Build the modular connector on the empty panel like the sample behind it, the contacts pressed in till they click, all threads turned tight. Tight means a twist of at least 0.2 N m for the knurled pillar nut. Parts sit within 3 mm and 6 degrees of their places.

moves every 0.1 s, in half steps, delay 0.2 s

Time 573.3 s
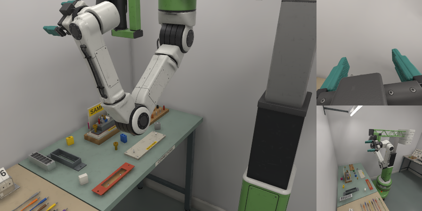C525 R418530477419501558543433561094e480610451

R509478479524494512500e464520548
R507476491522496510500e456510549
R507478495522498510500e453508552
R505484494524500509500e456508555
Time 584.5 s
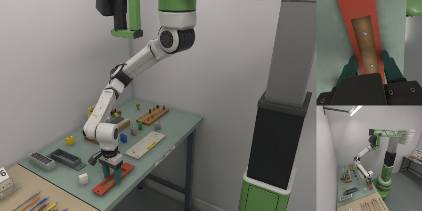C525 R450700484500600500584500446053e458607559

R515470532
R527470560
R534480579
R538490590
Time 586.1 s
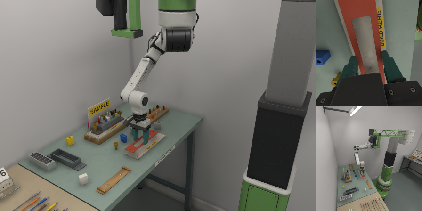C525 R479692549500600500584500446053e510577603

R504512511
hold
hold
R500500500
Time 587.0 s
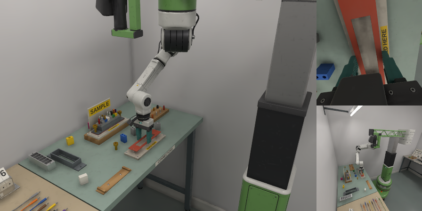C525 R481695553500600500584500446053e519582603

R500510500
R500510500
R500510500
R498510499
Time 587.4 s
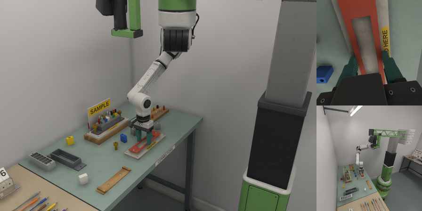C525 R481698553500600500584500446053e520584602

R500500500
hold
hold
hold
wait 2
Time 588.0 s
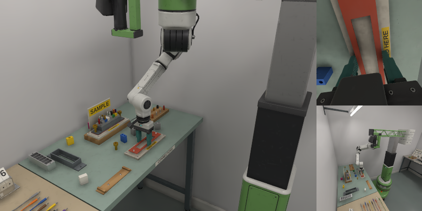C525 R481698553500600500584500446053e520584601

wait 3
R501502498
R502502497
R500502497
R497500500
hold
R500498503
R503500502
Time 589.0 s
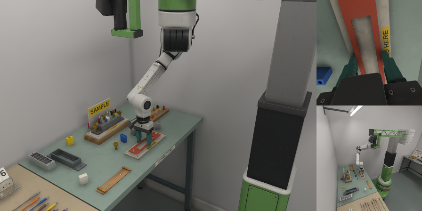C525 R481699553500600500584500446053e520585601

R506500502
R504500501
R502500501
R499502502
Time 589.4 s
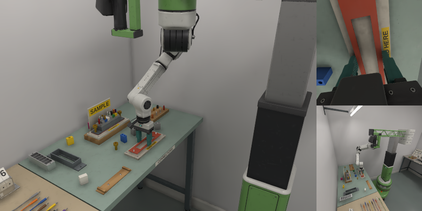C525 R481699553500600499584500446053e521584601

R499506502
R500508500
R500508500
R502508501
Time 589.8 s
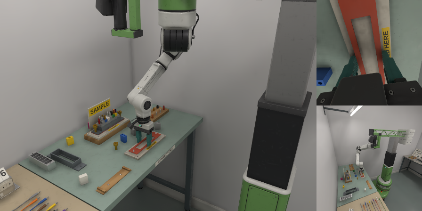C525 R481700553500600500584500446053e520585601

R502510501
R500500500
hold
hold
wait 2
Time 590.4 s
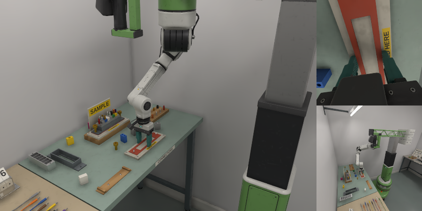C525 R481700553500600500584500446053e520585601

hold
R500500500500500500507
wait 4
R500490500
R498476499
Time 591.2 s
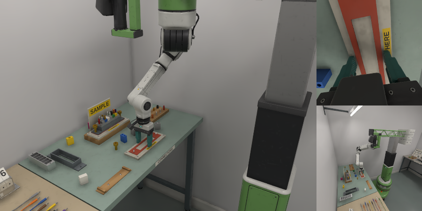C525 R481700553500600500584500446060e520585601

R479462494502508501500
R453452485502520501500
R428462475500530500500
R410482472500538500500
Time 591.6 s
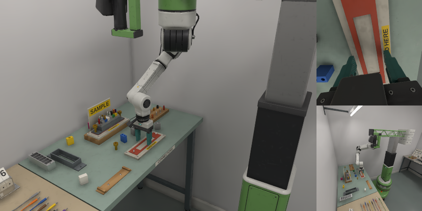C525 R478694552499600500582501443060e519583602

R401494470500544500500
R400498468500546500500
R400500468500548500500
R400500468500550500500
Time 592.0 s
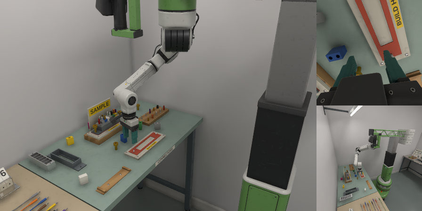C525 R458690546500600500562500421060e508593597

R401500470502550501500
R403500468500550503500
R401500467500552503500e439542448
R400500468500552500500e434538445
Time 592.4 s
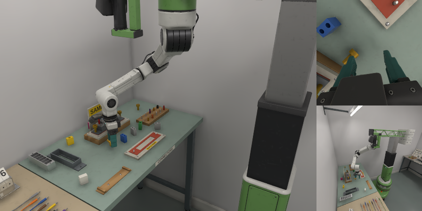C525 R437690539500600500528500404060e494603588

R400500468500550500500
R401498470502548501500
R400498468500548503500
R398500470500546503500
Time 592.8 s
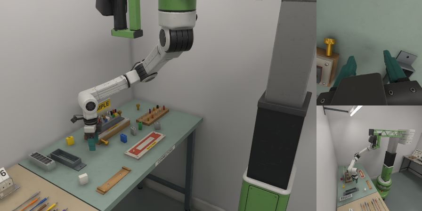C525 R415690532501600500490500401060e478609576

R403500471500542503500
R409498473502536501500
R428498478502528501500
R450498486502518504500
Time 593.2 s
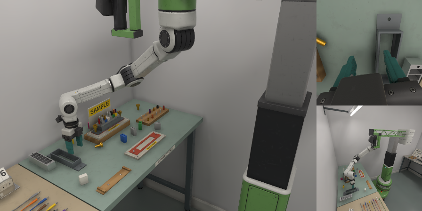C525 R394691526501600500457500410060e462608562

R473498496502508504500
hold
R497498500
hold
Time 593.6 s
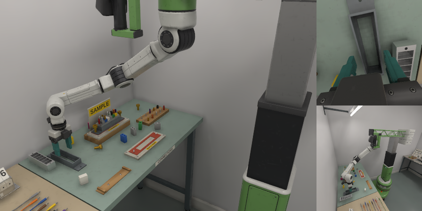C525 R385691523500600501447501415060e456607557

hold
hold
hold
R500498503
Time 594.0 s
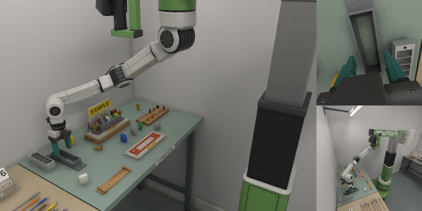C525 R385690523500600501447500415060e456607557

hold
hold
hold
R498508499
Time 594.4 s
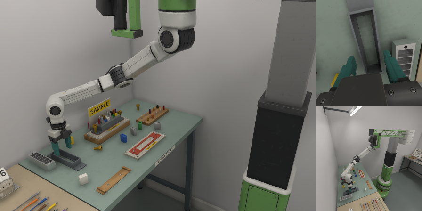C525 R385690523500600501447500415060e456607557

R498518499
R500530497
R500536500
R500532500
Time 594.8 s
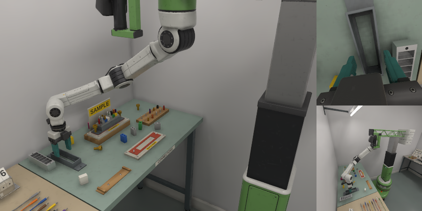C525 R384694523500600501447500415060e456608555

R500522500
R501510498500498500500
hold
hold
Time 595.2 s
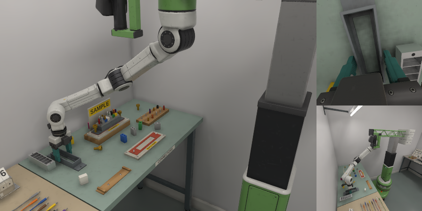C525 R384699523500600501448500415060e455609552

hold
R500500500500500500487
hold
hold
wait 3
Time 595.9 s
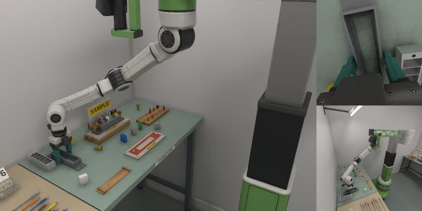C525 R385699523500600501448500415052e455609552

R500498500500500500493
hold
R500490500
R502478501
R513458506500496500500
R534436509500486500500
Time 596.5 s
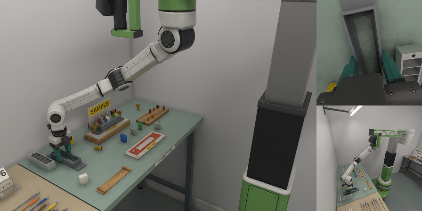C525 R385698523500600501448500415051e456609553

R560436517498476499500
R584456526498466499500
R597476532498458499500e583508569
R603490531498454499500e585506563
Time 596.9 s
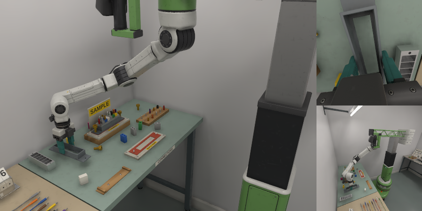C525 R394687526499600500460500408051e466607568

R606498531500452497500
R606502534501450498500
R606502531500448500500
R606500531498448499500
